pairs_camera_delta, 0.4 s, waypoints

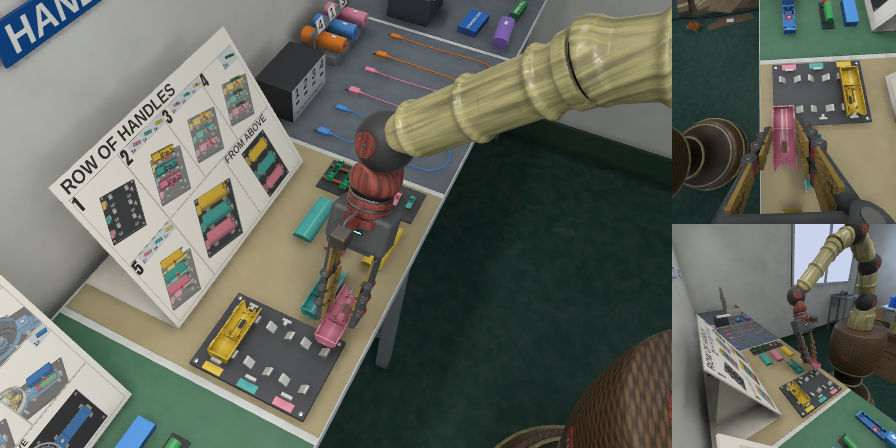R 7 129 911, -21 85 48, -89 -37 27, 36. Camera 864, 2 -62 -79

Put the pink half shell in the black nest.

position x=-48 y=+48 z=-34 rotation rx=+1.1 ry=-0.2 rz=-0.6 grip=-3
